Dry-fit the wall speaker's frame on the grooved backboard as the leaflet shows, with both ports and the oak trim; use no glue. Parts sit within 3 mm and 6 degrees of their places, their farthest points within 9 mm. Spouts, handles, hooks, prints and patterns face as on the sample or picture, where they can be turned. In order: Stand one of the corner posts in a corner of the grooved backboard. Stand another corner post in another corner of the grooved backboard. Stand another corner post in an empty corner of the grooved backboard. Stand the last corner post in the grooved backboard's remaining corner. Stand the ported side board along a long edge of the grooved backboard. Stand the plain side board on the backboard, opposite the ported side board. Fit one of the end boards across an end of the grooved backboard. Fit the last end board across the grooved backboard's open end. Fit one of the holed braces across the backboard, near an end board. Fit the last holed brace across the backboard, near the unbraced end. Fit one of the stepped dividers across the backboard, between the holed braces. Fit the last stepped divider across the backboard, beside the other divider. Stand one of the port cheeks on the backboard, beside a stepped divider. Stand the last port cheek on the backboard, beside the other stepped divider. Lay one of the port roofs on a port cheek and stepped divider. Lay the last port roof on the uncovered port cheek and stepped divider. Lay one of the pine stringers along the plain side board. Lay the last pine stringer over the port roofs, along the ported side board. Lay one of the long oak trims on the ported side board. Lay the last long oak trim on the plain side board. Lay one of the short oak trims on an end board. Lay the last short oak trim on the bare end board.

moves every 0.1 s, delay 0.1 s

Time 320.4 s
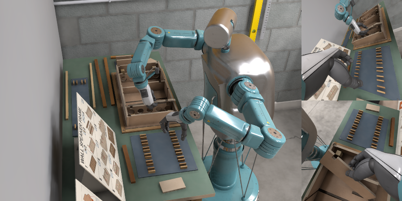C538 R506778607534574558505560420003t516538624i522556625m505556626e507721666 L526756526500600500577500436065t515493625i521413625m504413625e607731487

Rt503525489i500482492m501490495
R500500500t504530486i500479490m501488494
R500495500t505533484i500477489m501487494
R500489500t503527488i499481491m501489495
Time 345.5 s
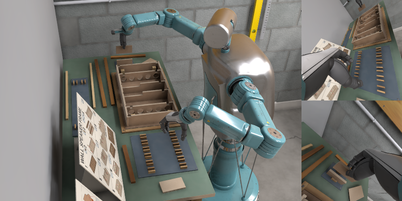C538 R464763717497600498482502598003t516539624i523556625m505557625e529726736 L526756526500600500577500436065t515493625i521413626m504413625e606731487

R512497445497499502500e488483485
R512500445497499502500e486485482
R512501444496499502500e485483479
R512500444496499502500e486478475 Le500499500
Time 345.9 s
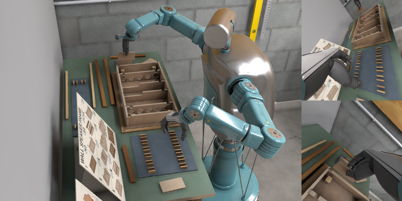C538 R469762697493600494480504598003t516539624i523556625m505557625e525721731 L526756525500600500577500436065t515493625i521413626m504413625e606731487

R513500445496500502500e487473471
R512505446496500502500e488471467
R511513448496499502500t505533483m500486493e489474465
R510524456497499502500e489486470
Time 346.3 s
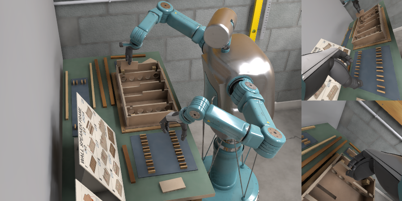C538 R474765671490599488479509597003t516539624i523556625m505557625e518708715 L526756526500600500577500436065t515493625i521413626m504413625e607731487

R507537469e487502475
R504541482498500501500
R502535492
R500521497
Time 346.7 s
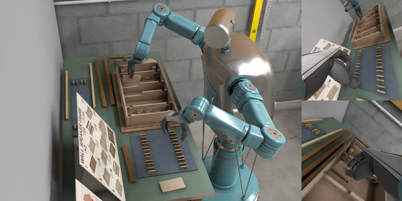C538 R476780662488598486479511597003t516539624i523556625m504557625e513711708 L526756526500600500577500436065t515493625i521413626m504413625e606731487

hold
hold
hold
R500500501
hold
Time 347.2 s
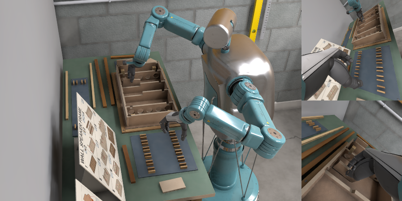C538 R476782662488598486479511597003t516539624i523556625m504557625e513712708 L526756526500600500577500436065t515493625i521413626m504413625e606731487

hold
hold
R497502500501502499500
R495504500501503498500
R496506500
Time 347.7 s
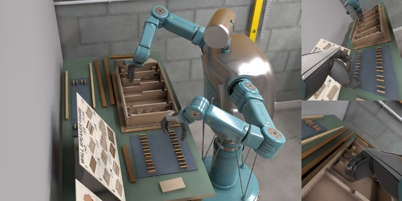C538 R476783662489598487480511597003t516539624i523556625m504557625e512713706 L526756526500600500577500436065t515493625i521413626m504413625e606731487

R498506500500501499500
R500505500
R500504500
R501503501501500500500
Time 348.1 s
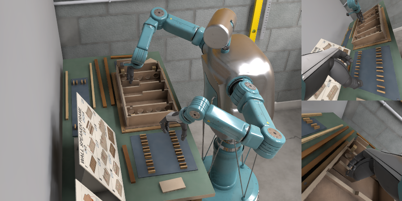C538 R475785662490599487482511598003t516539624i523556625m504557625e512714706 L526756526500600500577500436065t515493625i521413626m504413625e606731487

R502502502502500499500
R501502500505501497500
R499503497508501496500
R497504496509501495500
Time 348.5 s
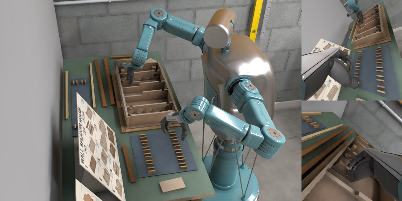C538 R475785662492599492483507598003t516538624i523556625m504556625e510714702 L526756525500600500577500436065t515493625i521413626m504413625e606731487

R497506496508500494500
R496506496506500494500
R497505497504500496500
R498504498502500498500
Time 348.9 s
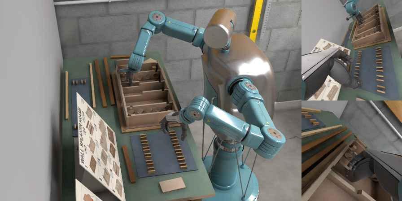C538 R474786661499600501483499599003t516538624i523556625m504556625e508715696 L526756526500600500577500436065t515493625i521413626m504413625e606731487

Rt505533483i496478489
R500502500
hold
hold
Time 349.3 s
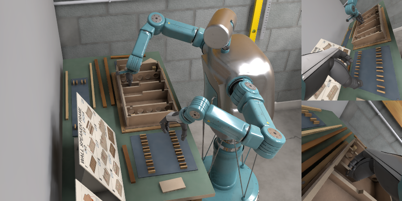C538 R474787660500600503483497599003t516538624i521556625m504556625e508716695 L526756526500600500577500436065t515493625i521413626m504413625e606731487

R500504500
R500506500
R500508500
R500508500
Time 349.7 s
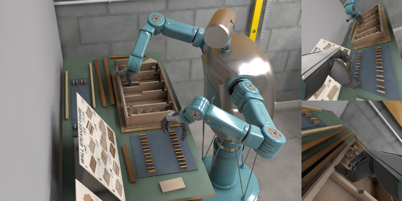C538 R474788660500600503483497599003t516539624i521556625m504556625e508716694 L526756525500600500577500436065t515493625i521413626m504413625e606731487

hold
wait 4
R500503500
R500500500t504525489i499483493m501489495
Rt501509497i499494498m500496498
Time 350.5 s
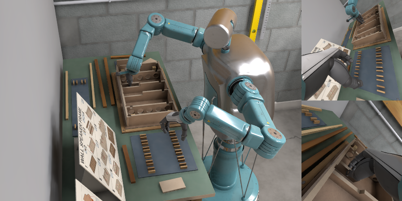C538 R474788661500600503483497599003t516538624i522556625m504556625e508716694 L526756526500600500577500436065t515493625i521413626m504413625e606731487

R500500499t500499500i499500500m500501500
Rt500499500i499501500m500501500
Rt500499500i500502500m500502500
Rt500498500i500502500m500502500
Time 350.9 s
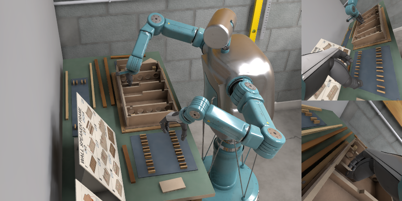C538 R474788660500600503483497599007t516536624i521558625m504559626e508716694 L526756526500600500577500436065t515493625i521413626m504413625e606731487

Rt500494500i500505500m500505500
Ri500506500
Ri500503500
hold
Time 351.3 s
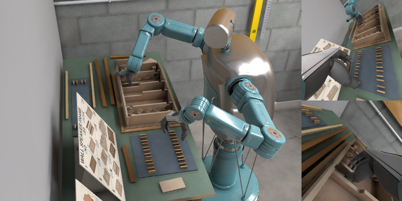C538 R474788660500600503483497599018t515530624i521564625m504563626e508716694 L526756526500600500577500436065t515493625i521413626m504413625e606731487

hold
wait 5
R499493500
R499484500e503489500
R500473500e506480501
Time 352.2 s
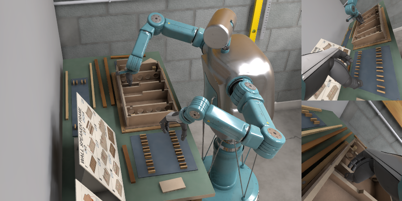C538 R473785660500600503483497599018t515530624i521563625m504563626e508714695 L526756526500600500577500436065t515493625i521413626m504413625e606731487

R501468500t500499500i500501500m500501500e509473499
R500471500e508477498
R500478500
R500489500
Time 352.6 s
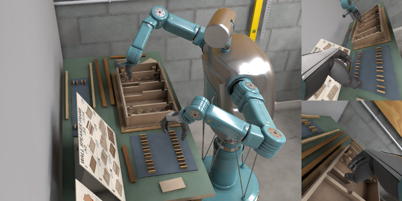C538 R474773660500600503483497599020t515530624i521564625m504564626e511706694 L526756525500600500577500436065t515493625i521413626m504413625e607731487

hold
hold
R500500500
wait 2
B500496500
B500486500
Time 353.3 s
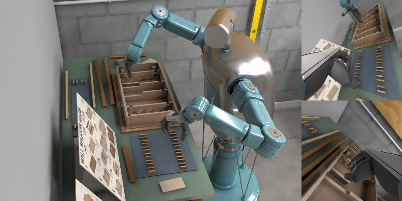C538 R474772660500600503483497599020t515530624i521564625m504564626e511705695 L526756526500600500577500436065t515493625i521413626m504413625e606731487

B500471499
B500457499
B500448499
B501443499
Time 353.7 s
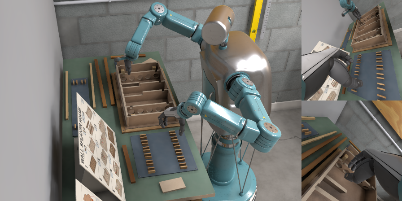C538 R471772674500600503484497599020t515530624i521564625m504564626e508705711 L523756539500600500577500436065t515493625i521413626m504413625e603731504

B501442499
B500446499
B500454499
B500466499
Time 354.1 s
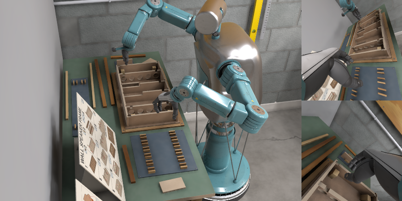C538 R467772697501600503484497599020t515530624i521564625m504564626e505705730 L518756562500600500577500436065t515493625i521413626m504413625e599731522

B500480499
hold
hold
hold
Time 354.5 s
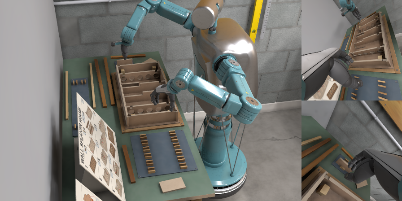C538 R465772707500600503484498599020t515530624i521564625m504564626e503705741 L516756572500600499577500436065t515493625i521413626m504413625e597731532

hold
hold
hold
hold
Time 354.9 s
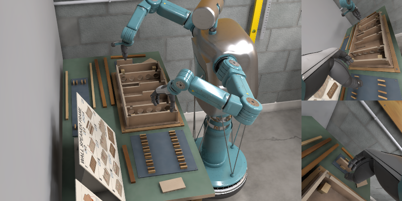C538 R466772706500600503484497599020t515530624i521564625m504564626e503705740 L517756571500600500577500436065t515493625i521413626m504413625e597731532

R500500501500497500500
R500500501500493500500
R500501502500488500500
R499501503500484500500
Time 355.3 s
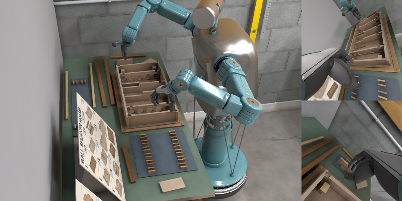C538 R466772707500600503478497597020t515530624i521564625m504564626e504705741 L517756571500600500577500436065t515493625i521413626m504413625e597731532

R499501504500481500500
R500501504500481500500
R500501504499481500500
R499501503499481500500
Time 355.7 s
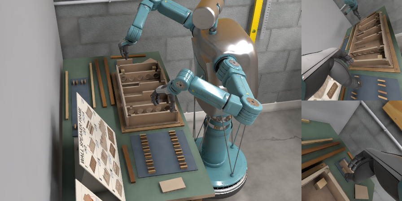C538 R465773708499600503450497587020t515530624i521564625m504564626e506705749 L517756571500600500577500436065t515493625i521413626m504413625e597731532

R499501503500480499500e508496516
R500501504500480499500
R500501504500481500500
R500501504499481500500
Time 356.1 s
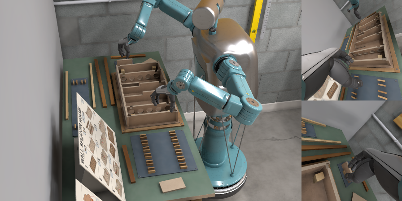C538 R465773710499600502428498569020t515530624i521564625m504564626e510704756 L517756571500600500577500436065t515493625i521413626m504413625e597731532

R499501504500481500500
R499501504500481500500
R500501503500481500500
R500501504499481500500
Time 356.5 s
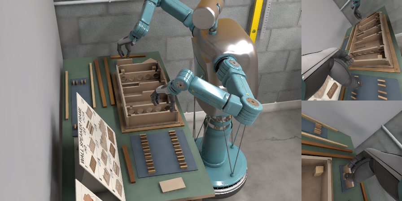C538 R465774711499600502411498546020t515530624i521564625m504564626e513706765 L517756571500600500577500436065t515493625i521413626m504413625e597731532

R500501504499480500500
R499501504500480499500e513505520
R499501504500481499500e513504518
R499501503500481500500
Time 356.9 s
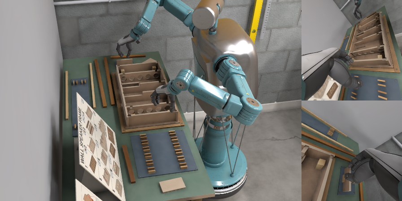C538 R465774713499600502402499520020t515530624i521564625m504564626e519709773 L517756571500600500577500436065t515493625i521413626m504413625e597731532

R500501504499481500500
R500501504499481500500e513517521
R499501504500481500500e511517517
R499502504500481500500
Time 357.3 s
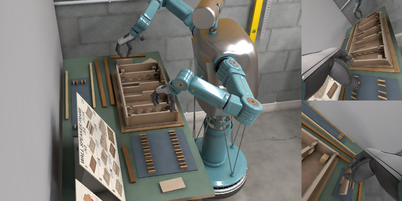C538 R464774714499600501400499492020t515530624i521564625m504564626e524714780 L517756571500600500577500436065t515493625i521413626m504413625e597731532

R500501503500480499500
R500501503500480500500
R499501504500481500500
R499501504500481500500
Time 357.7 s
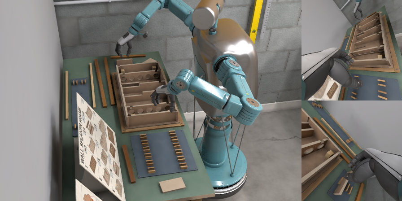C538 R464775716499600501406499465020t515530624i521564625m504564626e528718785 L517756571500600500577500436065t515493625i521413626m504413625e597731532

R499501504500480500500
R500501504500480500500
R500501504500481499500
R500501503500481499500
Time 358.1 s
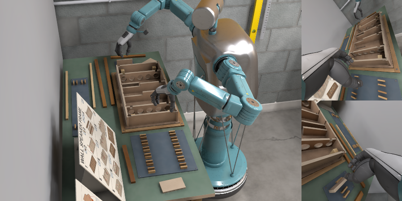C538 R464775717499600500420500440020t515530624i521564625m504564626e530721787 L517756571500600500577500436065t515493625i521413626m504413625e597731532

R499501503501480500500e500500500
R499501504501480500500
R499501504500480500500
R499502504500480500500
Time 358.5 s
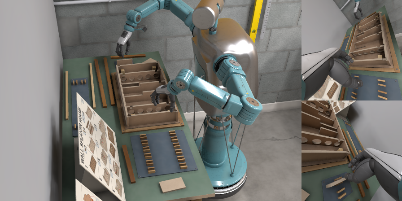C538 R464776719500600500440500420020t515530624i521564625m504564626e530722787 L517756571500600500577500436065t515493625i521413626m504413625e597731532

R500502504500480500500
R500501503501481500500
R500501503501481500500
R499501503500480500500
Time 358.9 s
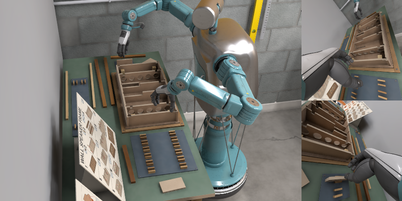C538 R464776720500600501464501407020t515530624i521564625m504564626e527723786 L517756571500600500577500436065t515493625i521413626m504413625e597731532

R499501504500480500500
R499501504500480500500
R500501504501481500500e488498490
R500502503501481500500
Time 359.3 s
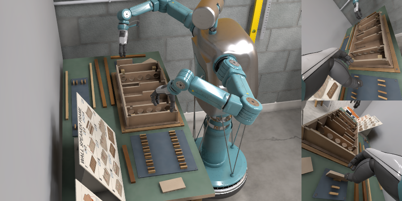C538 R464777722500600500488500401020t515530624i521564625m504564626e524724784 L517756571500600500577500436065t515493625i521413626m504413625e597731532

R499501503500481500500
R499503503500482499500
R500509503501487500500
R500514501501493500500
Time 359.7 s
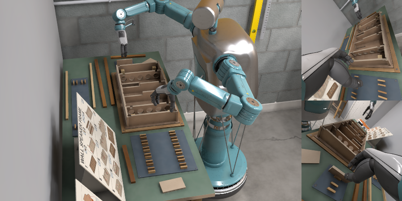C538 R463778723500600501516501401020t515530624i521564625m504564626e518725779 L517756571500600500577500436065t515493625i521413626m504413625e597731532

R500512501
hold
R500501500
hold
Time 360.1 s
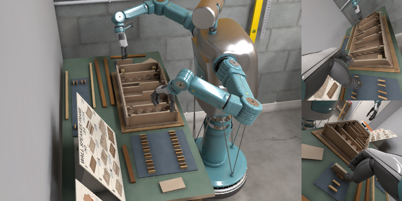C538 R463781723500600501518501402020t515530624i521564625m504564626e518726778 L517756571500600500577500436065t515493625i521413626m504413625e597731532

hold
hold
R500506500499500500500
R500512500
R500516500
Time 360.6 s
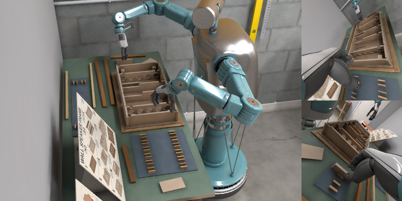C538 R463784723500600501518501402020t515530624i521564625m504564626e518727778 L517756571500600500577500436065t515493625i521413626m504413625e597731532

R500515500
R500509500
hold
hold
